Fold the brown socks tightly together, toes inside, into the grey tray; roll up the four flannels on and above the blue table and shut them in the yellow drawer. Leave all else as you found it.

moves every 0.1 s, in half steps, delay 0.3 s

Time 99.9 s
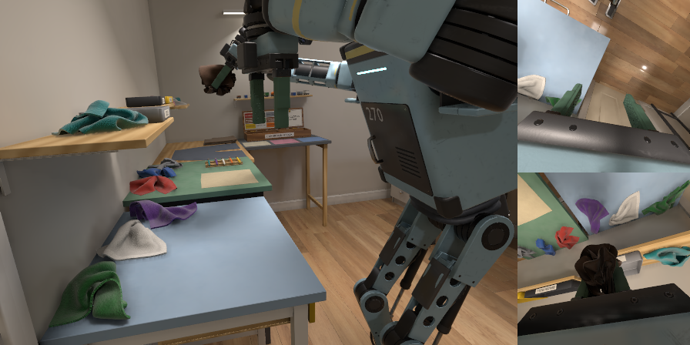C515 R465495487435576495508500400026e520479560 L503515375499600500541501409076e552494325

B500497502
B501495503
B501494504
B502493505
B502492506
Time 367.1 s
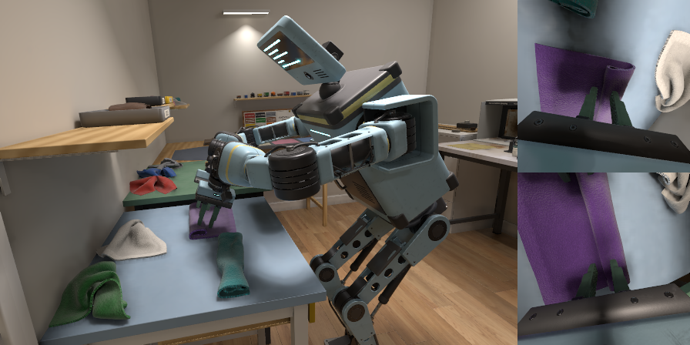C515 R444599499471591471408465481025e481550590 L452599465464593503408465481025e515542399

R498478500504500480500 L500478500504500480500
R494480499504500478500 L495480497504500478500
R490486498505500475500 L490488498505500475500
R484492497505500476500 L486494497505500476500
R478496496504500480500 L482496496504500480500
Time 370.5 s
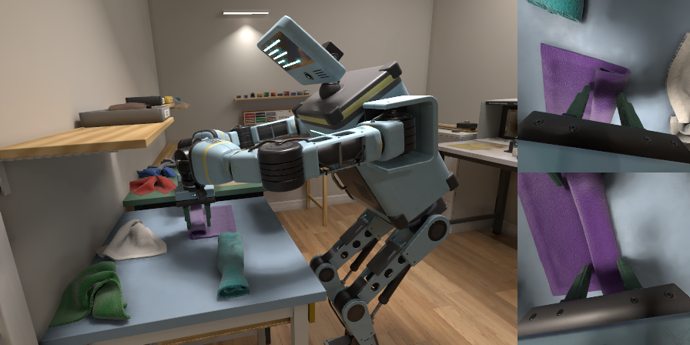C515 R440599497505597478402500480048e477547575 L448599463499599510402501480049e509540409

L500500500
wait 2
R500502500 L500502500
hold
R500502500 L500504500
R500502500
R500504498 L500504500
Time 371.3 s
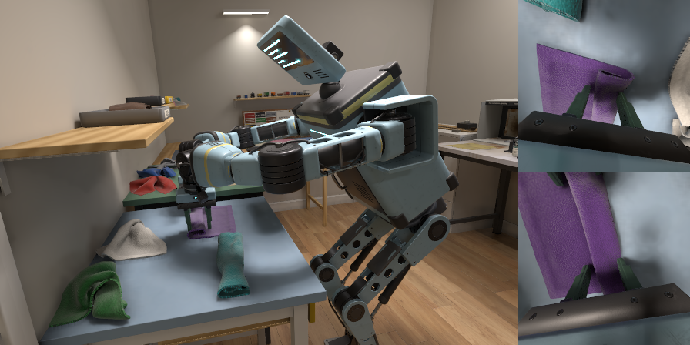C515 R440600497505597478402500480048e477547575 L448600463498599510402500480049e510541409

R498504498500500500493 L500502500500500500493
R496502499 L498502500
R496502499500500500490 L494502499500500500490
R494502499500500500490 L494502499500500500490
R494502499500500500494 L494502499500500498490
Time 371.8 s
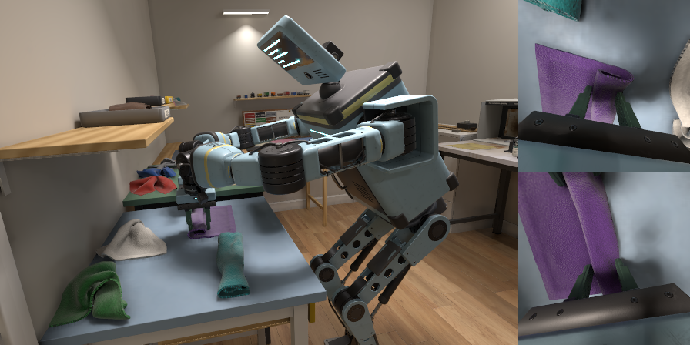C515 R440601496505597478402500480041e477548575 L448601463498599510402500480042e510541409

R494500499 L494502499500500498494
R494502499500500500493 L494504499500500500496
R492502498 L492502498
R492502498500500500493 L494502499500500500490
R492502498 L494502499500500500492
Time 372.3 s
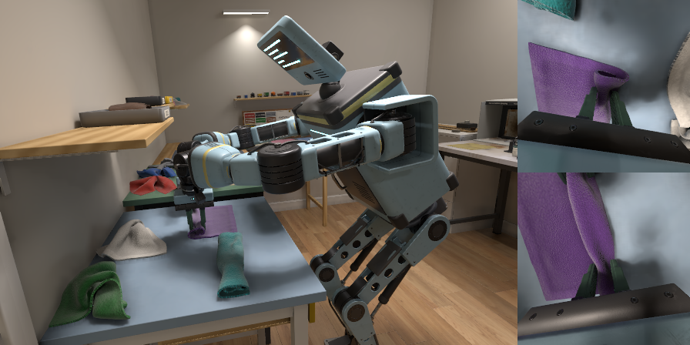C515 R438601496504597478402500480019e477547574 L447601462498599510402501480024e509542410

R494502499500500500495 L494504499500500500496
R494502499 L492502498
R494502499 L492502498500500500495
R492502498 L492502498500500500495
L494504499
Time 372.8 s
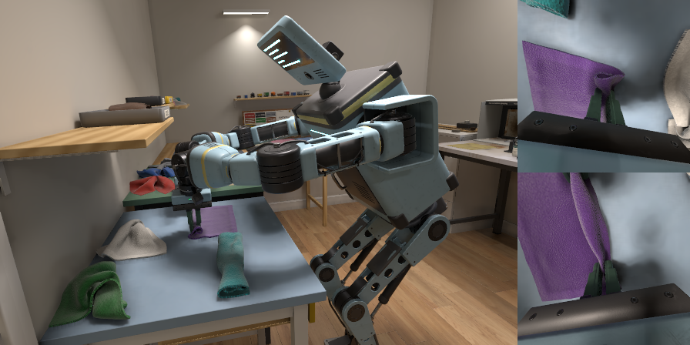C515 R436601496504597478402500480008e477547573 L445601462498599510402500480010e509542411

R496502499 L496502499
hold
R498504500
hold
hold
R500498500500500502500 L496498499499500504500
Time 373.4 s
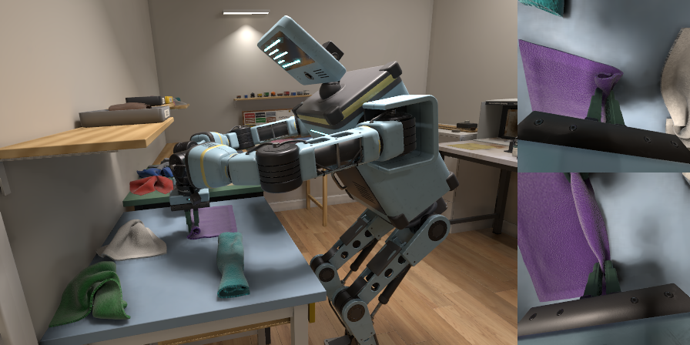C515 R435601495504597478402500480008e477547571 L444601462498599510402500480009e508542412

R498492500499500506500 L494494499498500508500
R498486500498500512500 L495486497498500512500
R498482502498502518500 L495482497496500518500
R500484502497502524500 L495484497495500524500
R500490502494500527500 L498490500494500527500
R502494500494498527500 L502492500494500529500
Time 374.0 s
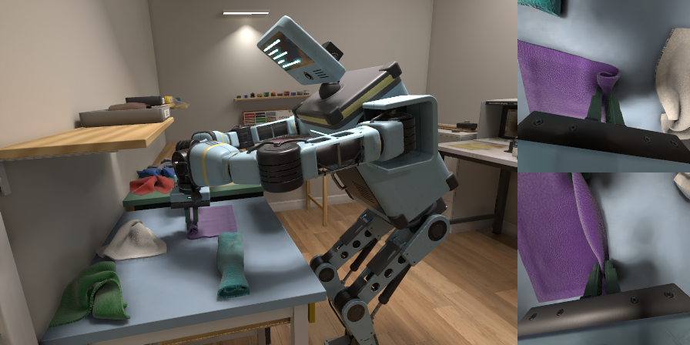C515 R435599495498597477402493480008e477547573 L443599461491599509402493480009e509541411

R504494501494500527500 L504494501494500529500
R506496501494500527500 L506496501494500527500
R506498501494500529500 L508498502494500527500
R508500502494500529500 L510500502494500529500e512498480
R512502502494500527500 L512502502494500529500
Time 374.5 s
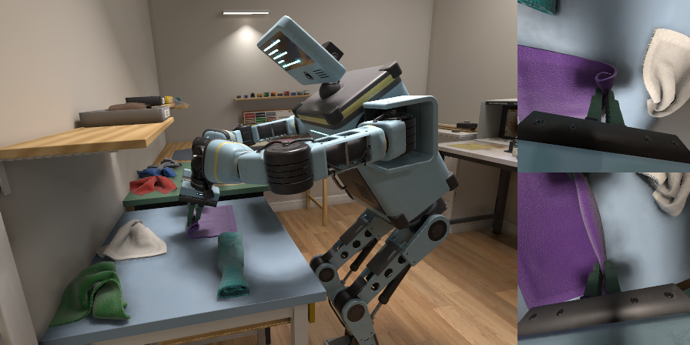C515 R435596496474592472407468481008e478546583 L443597461466594504407467481008e513540403

R514504503494500527500 L512504500494500527500
R514504501494500527500 L514506503495500525500
R516504503495500524500 L516504503495500524500
R516506503496500520500 L516504503496500520500
R512506502497500516500 L512504502497500516500
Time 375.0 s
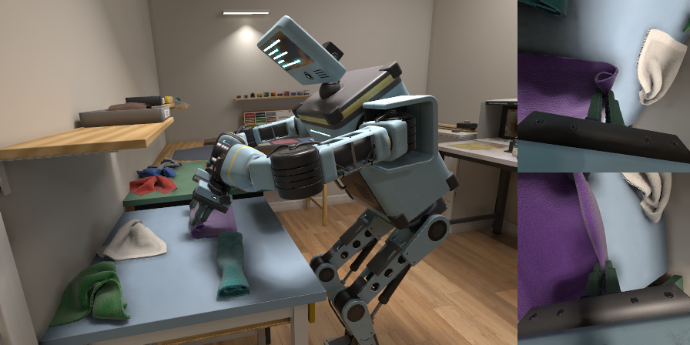C515 R438597496451581467419444483008e480549590 L446597462443582499419444483008e517541397

R508504502498500510500 L508504502498500510500
R504502501499500506500 L504504501499500506500
L502502500
hold
hold
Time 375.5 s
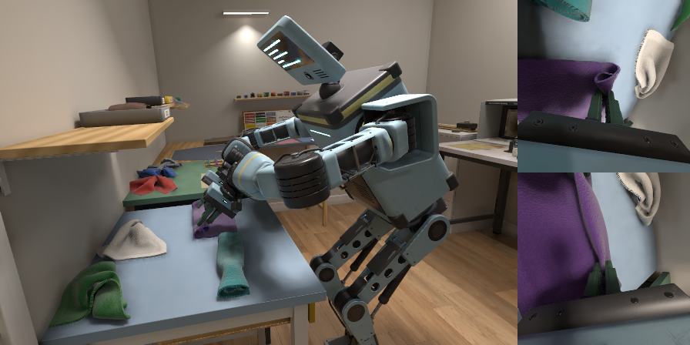C515 R442598497439571465428432486008e483554594 L449598463431573497428432485008e519545395

R506500501500500498500 L506500501498498498500
R509500504503498496500 L510500500499498496500
R507500504 L508498502
R502500500500500500500
R500500500 L500500500
hold
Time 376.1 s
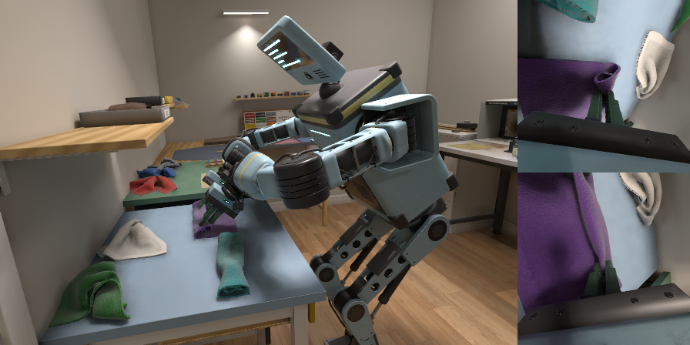C515 R443598497441572465427433485008e483554594 L450598463433574496428433485008e519545395

hold
L500500500500500498500
L500500500501500496504
L500498500501500496500
L502498500501502494500
L502498500502502492500
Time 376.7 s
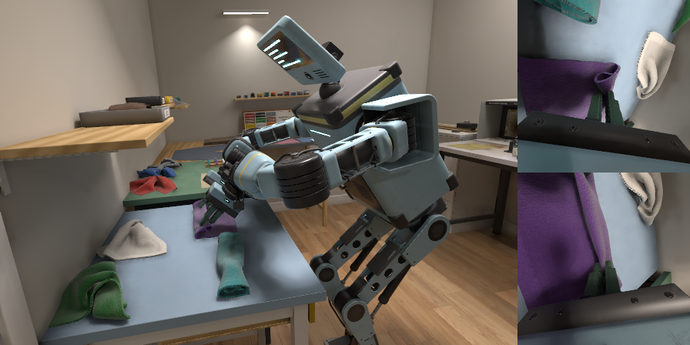C515 R443598497441573465427433485008e483554594 L451598463434575496426434485010e518544395

L500500500502500490506
L502502500504500482500
L506502501505500475504
L508502502506500469500e493480505
L508502502507500467505
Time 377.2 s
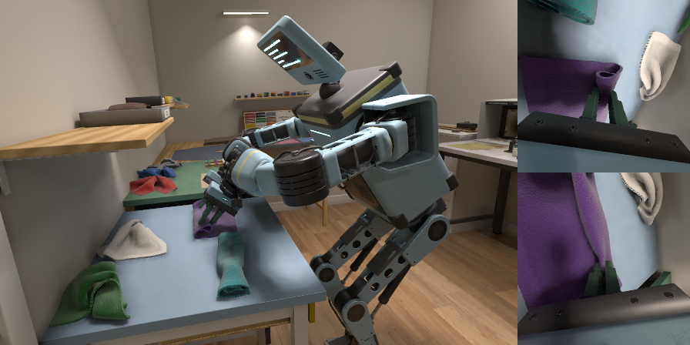C515 R443598497441573465427433485008e483554594 L451598463438579498422439484019e518543395

L508502502506500469500
L508502502506500469500
L506496501506500471500
L504488503506500473500
L502482500505500476500
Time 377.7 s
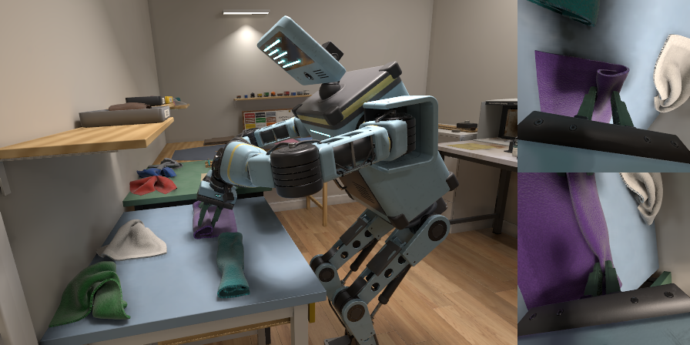C515 R443598497441573465427433485008e483554594 L453599463465594503408466481028e516540398

L500476500504500480500
L494480499504500478500
L488488498506500473500
L482494496506500473500
L478498496504500478500
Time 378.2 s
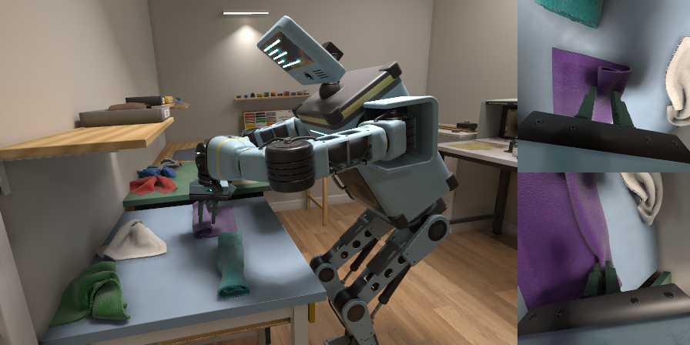C515 R443598497441573465427433485008e483554594 L454595464486599507403487480028e513538402

L476498495504500482500
L478500496503500484500
L482500496502500488500
L488500498502500490500
L494500499
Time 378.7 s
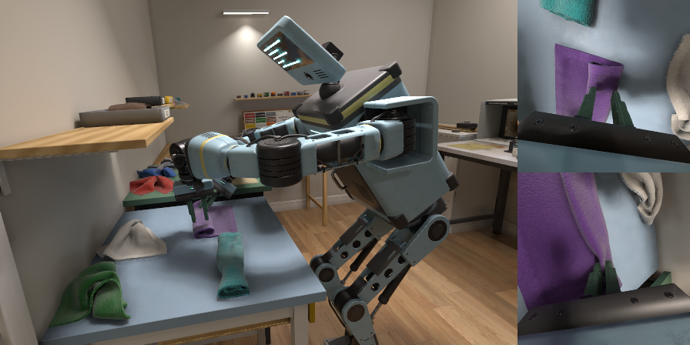C515 R443598497441573465427433485008e483554594 L449593463508599512403510480028e508538412

L498500500
hold
hold
L504500501500500502503
L512500502499500504505e506492481
L518500502499498506500
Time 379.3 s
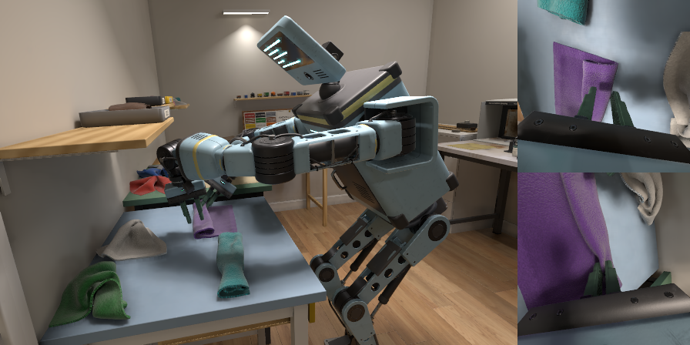C515 R443598497441573465427433485008e483554594 L446593462515598514404518480028e506538418

L522502502498498510503
L524504505498500512500
L524506505498500510500
L520510504498500512500
L518514504497500514500
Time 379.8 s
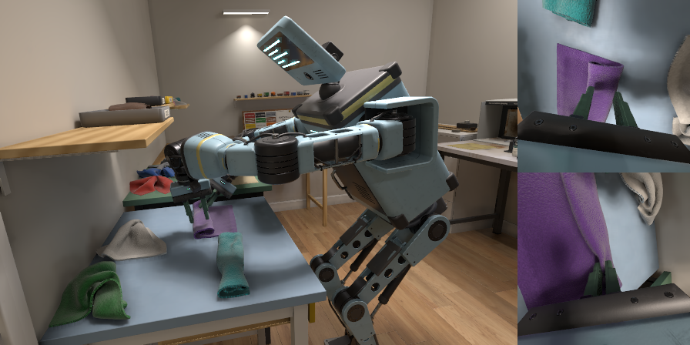C515 R443598497441573465427433485008e483554594 L450593463510599513403513480036e508537412

L514520503498500510500
L508524502499500506503
L502522500
L500516500
hold
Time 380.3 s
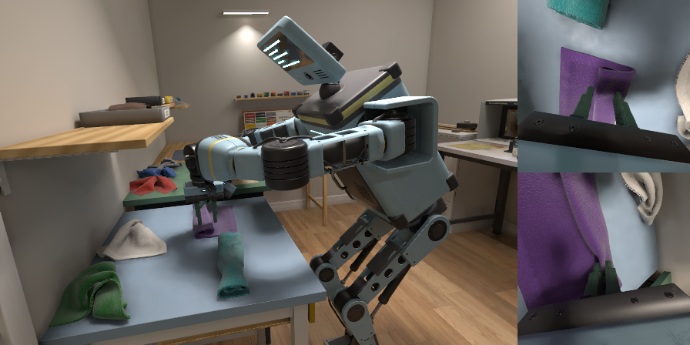C515 R443598497441573465427433485008e483554594 L455596464499599510402501479036e511539405

hold
hold
hold
L500502500
hold
hold
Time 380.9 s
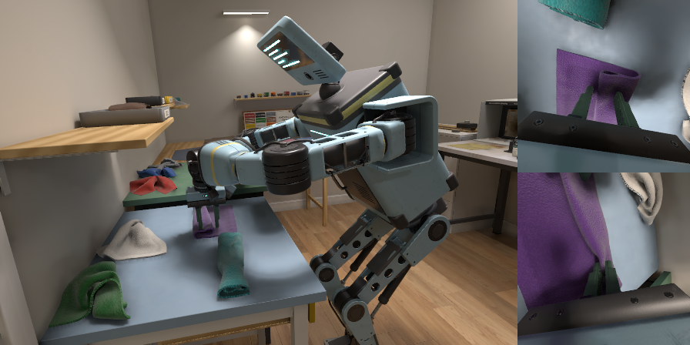C515 R443598497441573465427433485008e483554594 L455600464498599510402500480039e512540405

L500502500
hold
L498502500500500500493
L496502499
L494502499500500500487
L496502499
L496502499500500500490
L494502499500500500490
L494502499500500500494
L494502499
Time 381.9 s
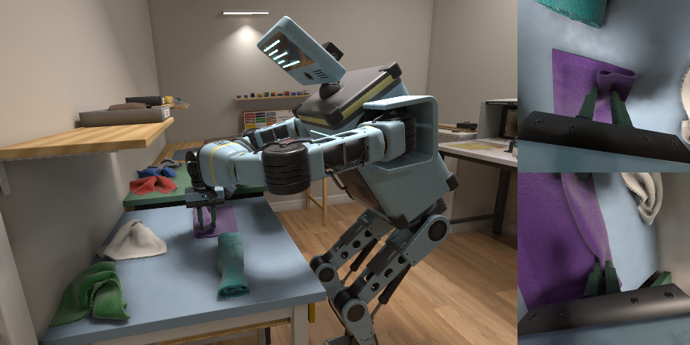C515 R443598497441573465427433485008e483554594 L454600464498599510402500480026e512541405

L494502499500500500494
L494502499500500500494
L495504497
L495502497
L495502497
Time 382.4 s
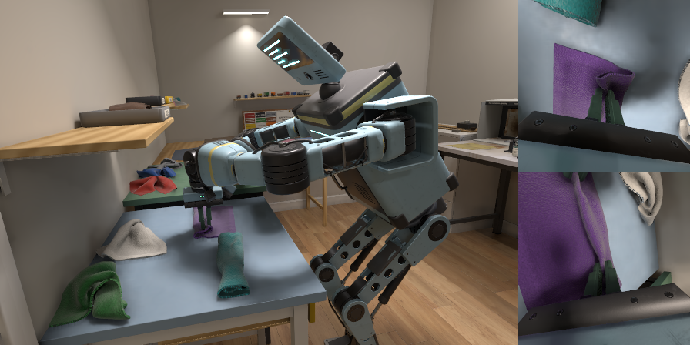C515 R443598497441573465427433485008e483554594 L453600464498599510402500480007e511541406

hold
hold
hold
hold
hold
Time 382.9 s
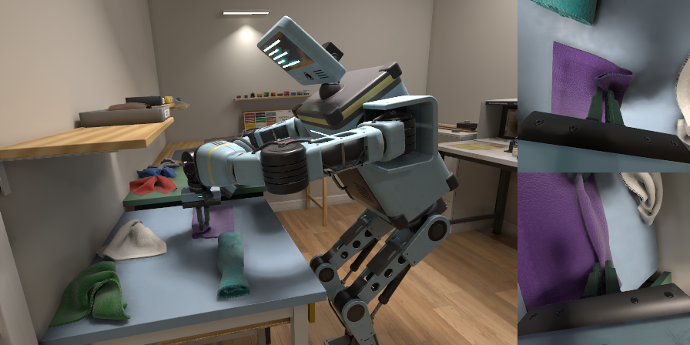C515 R443598497441573465427433485008e483554594 L452600463498599511402500480007e511541406

R496496499500500498500 L498496498
R494494499501500494500 L495490497
R488490498502500490500 L489484496498500502500
R482488496503500486500 L482480496497500504500
R480486496503500484500e491474486 L476480497499500506500
R478488496503500486500e491476486 L475484495498500508500
R475492495502500488500 L473488494498500510500
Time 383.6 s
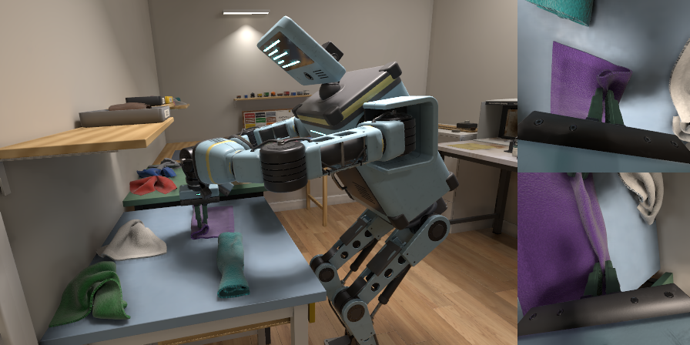C515 R441596497445576466424438484008e482552593 L450597463497600510402499480007e510540407

R473496494502500488500 L471494494497500514500
R471498494502500492500 L471498494496500518500
R473502494501500494500 L475502495496500520500
R478502496 L480502496496500522500
R486502497 L484504497495500525490
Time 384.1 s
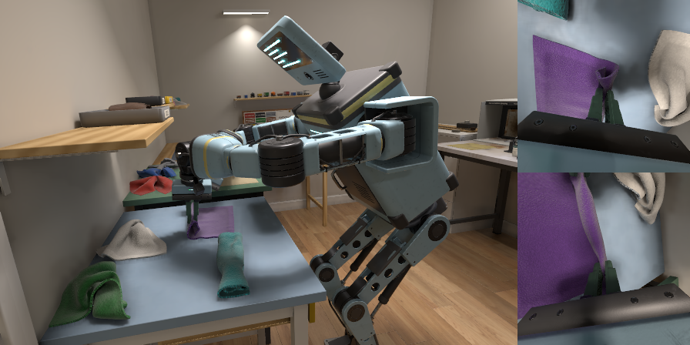C515 R434594496455583468417448483008e480547589 L443594461487599508403489480007e510537408

R496502499499500504500 L494504499494500527500
R504504501499500506500 L504502499494500527500e513496474
R508504502498500508500 L512502502494500527500
R510504502498500508500 L514504503494500527500
R511508504498500508500 L518508504494500527500
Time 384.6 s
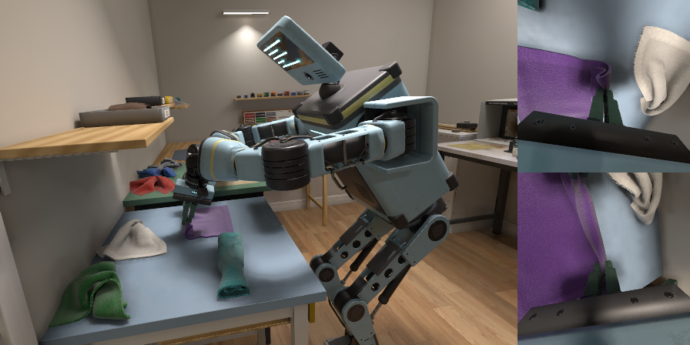C515 R430595495454583468417447482008e479547586 L439595460465594503408466481005e512538405

R513508505498500510500 L520508504495500525500
R514508503498500512500 L520508504496500522500
R514508503498500510500 L520512504494500519500
R512508502498500508500 L518510504497500516500
R508506502499500506500 L514506503498500510500
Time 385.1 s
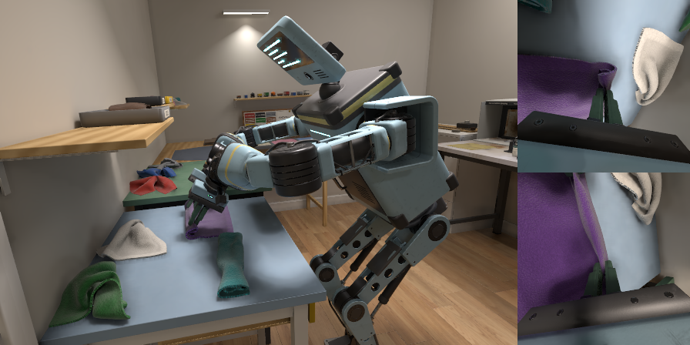C515 R434596495448578466422440483008e480549589 L443596461443582499419444483005e516540398

R504504501499500504500
L502502500500500502500
hold
hold
R500500500500500500497 L500500500500500498508
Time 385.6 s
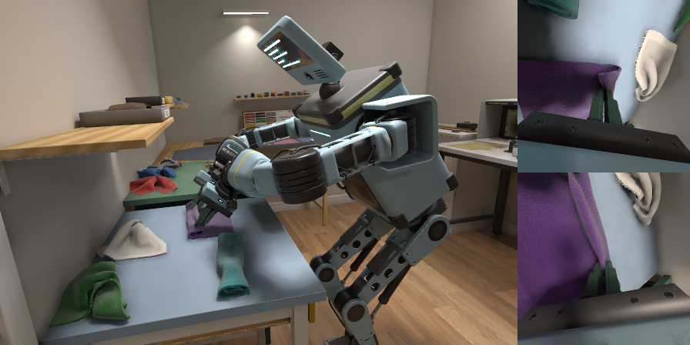C515 R436598496443575465425436484008e481552591 L447598462435576497425436485005e517543396

R500498500500500498510 L500500498500500498510
R500498500501500496504 L501500496501500496505
R502498500501500496509 L503500496501500494500
R504500501502500490500 L502498498502500490506
R504500501504500482509 L504500501504500482509
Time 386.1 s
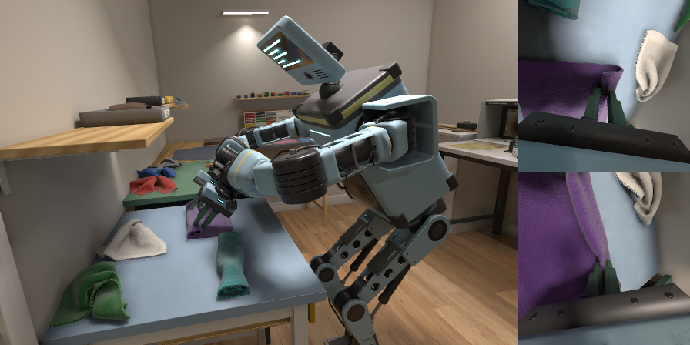C515 R436598496444576465424437484013e481552591 L447598462436577497424436484014e518543396

R504502501505500476500 L506502501505500475500e493482507
R505504503506500471504 L506502501506500471505
R507502504506500469500 L506502501506500471500
R508500502506500469504 L508502502506500469503
R508502500506500469500 L508502502507500467500
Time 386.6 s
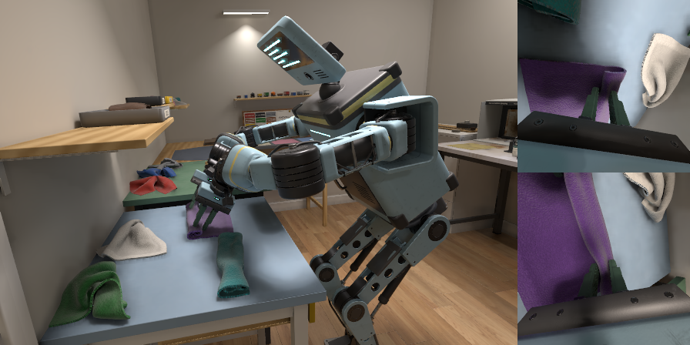C515 R437598496456584468416449482024e480550590 L448598461449586499415450482025e517540397

R508498502506500469500e493484476 L505498503506500469500
R504488501506500473500 L504488501505500475500
R500478500504500478503 L502476500506500481503
R504478501504500482500 L502478500504500482500
R508480502503500484504 L506482501503500484505
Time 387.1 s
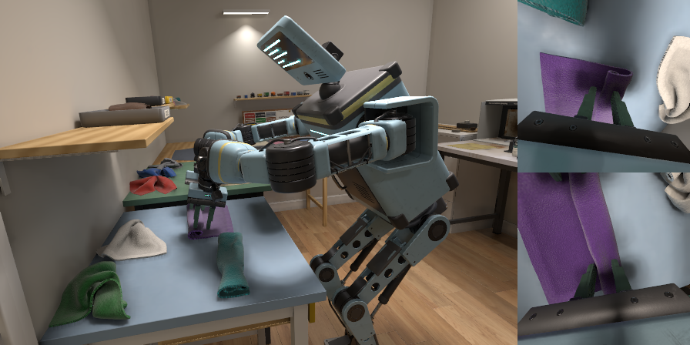C515 R439598497483595473405477480029e478546584 L450598462476597505405478480028e514538401

R518490504502500490500 L514490503502500488500
R525496505501500494504 L522496504501500494504
R531498506 L525498505501500496500
R531498506501500496504 L524498505501500496503e504492493
R529500508 L522500504
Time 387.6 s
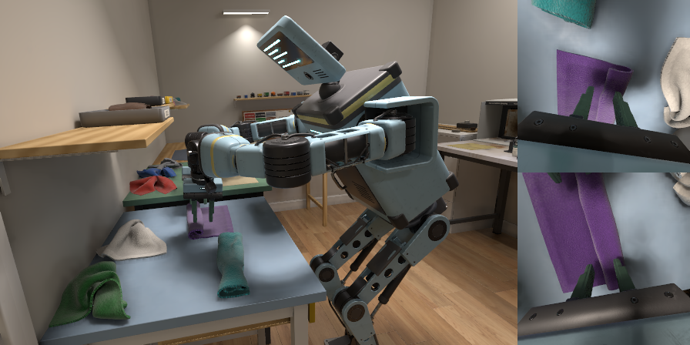C515 R442593497496597476403491479039e477543580 L452594462490599508402492479040e512536403

R529502506501500496500 L522500504500500498500
R530502504501500496500 L524502505501500496500
R529504506501500494500 L524504505501500494500
R529508508501502494500 L522508504501500494500
R527512506501500494500 L522510504501500494500
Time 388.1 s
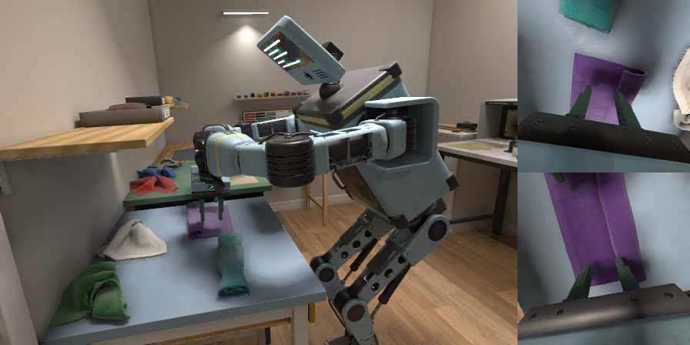C515 R450593499500597477402495479044e478544584 L458593464492599509402494480043e513536401

R522510502 L518510504501500494500
R516508503501500496500 L512508502
hold
R502502500
hold
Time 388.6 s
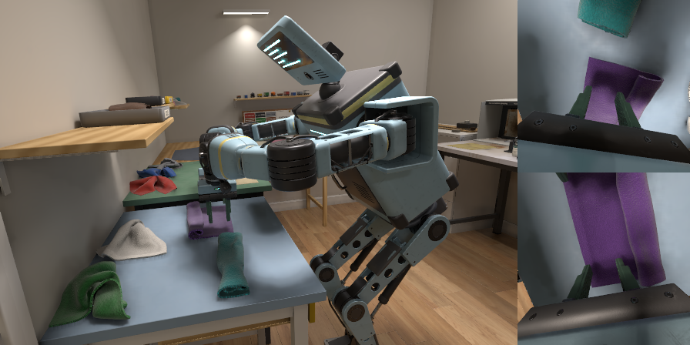C515 R457595500504597478402499480044e479545587 L464596465498599510402500479043e514537400

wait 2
R502512500 L502510500
R504522501 L506520499
R504526503 L508526500
R502522502 L506522501
L504514501
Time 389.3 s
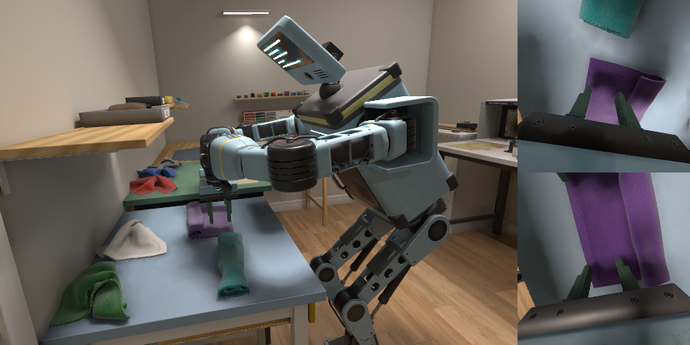C515 R458596500505597478402500480044e479546587 L464596465498599510402500480043e514538400

R500504500502500500500 L500504500
hold
hold
hold
R500502500 L500502500
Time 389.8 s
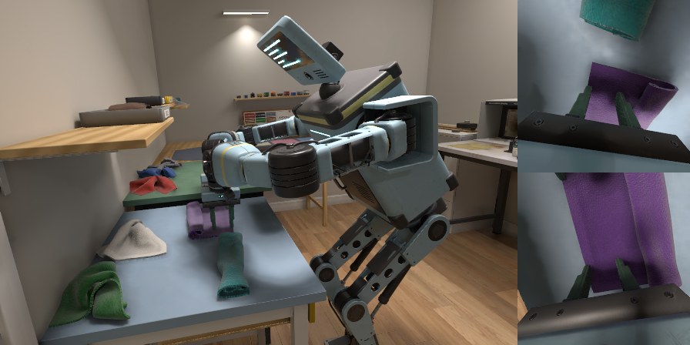C515 R458601501504598478402500480044e479548587 L466601465498599510402500479043e515540399

R500504498 L500504500
R500506498 L500506500
L500506502
L500506502500500498500
R500506500500500500490 L500504500500500498492
R500506500500500500490
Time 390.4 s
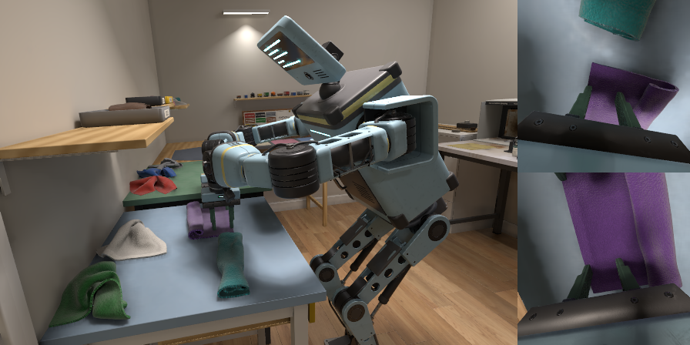C515 R458601501504598479402500480044e479548587 L466602465498599510402500480043e515541399

R500504500500500500490 L500506500
R500504500500500500504 L500506500500500500503
hold
L500504500
R500506500500500500490 L500504500500500500490
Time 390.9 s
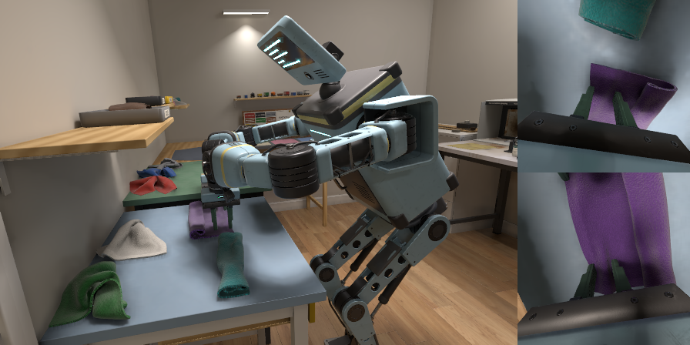C515 R458601501504598479402500480028e479548587 L466602465498599510402500480035e515541400

R500506500500500500490 L500504500500500500490
R500504500500500500490 L500506500500500500490
L500506498500500500504
L500504498
hold
